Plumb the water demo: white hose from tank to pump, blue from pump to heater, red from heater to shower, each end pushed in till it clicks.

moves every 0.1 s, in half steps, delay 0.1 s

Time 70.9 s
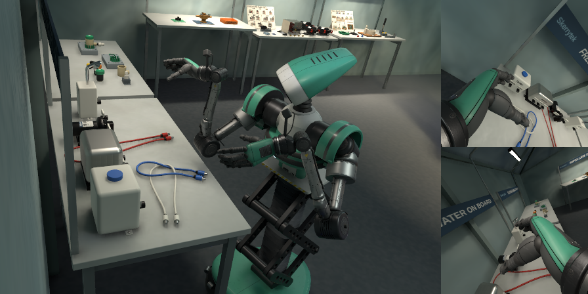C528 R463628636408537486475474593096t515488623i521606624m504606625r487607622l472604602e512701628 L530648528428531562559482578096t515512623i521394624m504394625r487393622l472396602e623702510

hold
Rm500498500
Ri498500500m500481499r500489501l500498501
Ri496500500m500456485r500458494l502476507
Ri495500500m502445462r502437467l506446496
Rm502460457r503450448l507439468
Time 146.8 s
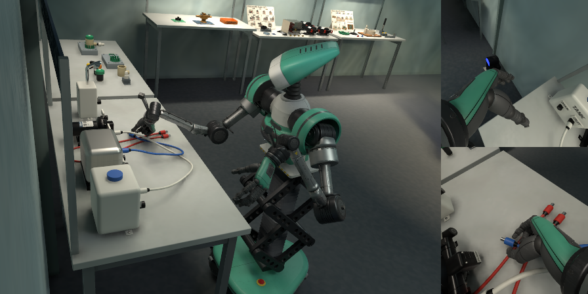C528 R424723673432573502540534585015t515526625i515568625m507543574r490540566l479539560e523707673 L537675512422562510492474596096t515512623i521394624m504394625r487393622l472396602e628703534

R495522504
R499512502
Ri500501500m500501500
hold
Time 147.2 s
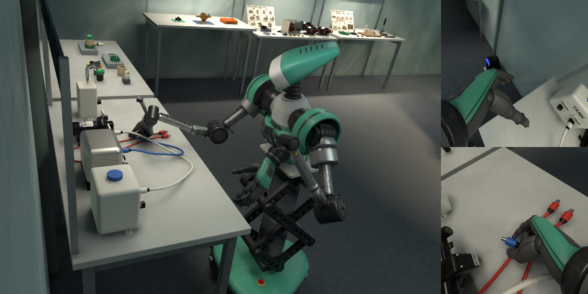C528 R423726674431573502539534585014t515526625i515566625m507543574r490540566l479539560e523707673 L537675512422562510492474596096t515512623i521394624m504394625r487393622l472396602e628703534

R500504500
Rt500504500i499500501
R503506499t500506500i500497501
R506506499t500506500
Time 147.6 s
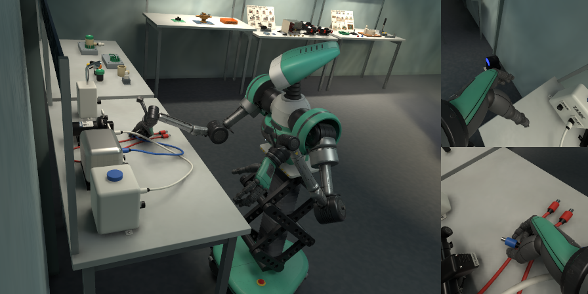C528 R423726674431573503539534585012t515528625i515565625m507544574r490540566l479539560e523708673 L537675512422562510492474596096t515512623i521394624m504394625r487393622l472396602e628703534

Rt500505500i500495500
R504504498t500508498i500494498
Rt501519494i502483494m500500497r500501498l500500498
Rt503529489i505474489r500500497
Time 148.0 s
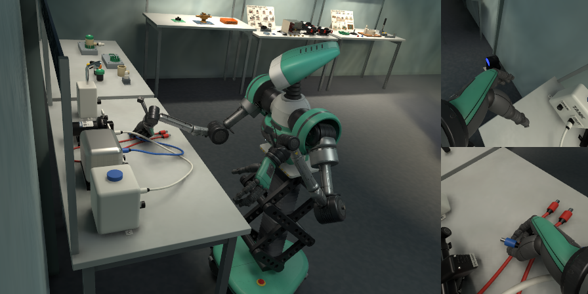C528 R424727674431573503539534585008t515530625i516562626m507544574r490540566l479539560e524708673 L537675512422562510492474596096t515512623i521394624m504394625r487393622l472396602e628703534

R501496498t503531488i505472488m500500497r500500497l501500497
R501486498m500500497r500500497
R499468497t503527490i505476490m500500497r500500497l501501498
R501456498t502518494i503483494m500500497r500500497l500500498
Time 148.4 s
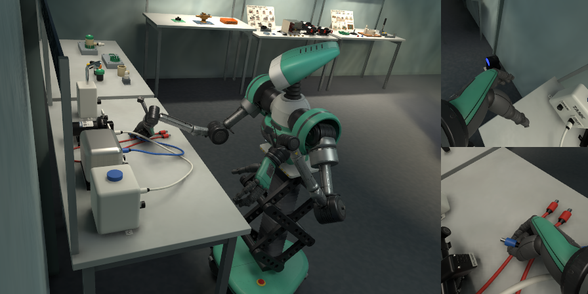C528 R424726674432573502539534585006t515532625i516561625m507544571r490540562l479539557e524708673 L537675512422562510492474596096t515512623i521394624m504394625r487393622l472396602e628703534

R502452501t502515496i503487496m500500497r500500497l500500498
R502452501m500500497l500500498
R500462500i502486495m500500497r500501497l500501498
R500476500m500500497l500501498
